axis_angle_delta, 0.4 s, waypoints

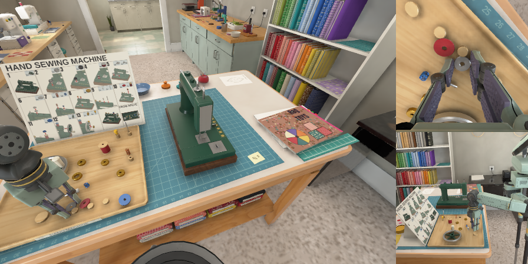R 527 261 26, 0 0 -100, -67 74 0, 26. Base. Head -17 43. Camera 235 -24 481, 70 -22 -68, -30 -96 0

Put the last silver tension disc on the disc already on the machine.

position: 0.0 0.0 -0.5; rotation: -0.18 -0.44 0.88 0.2; gripper: 2.6
base: 0.0 0.0 0.0
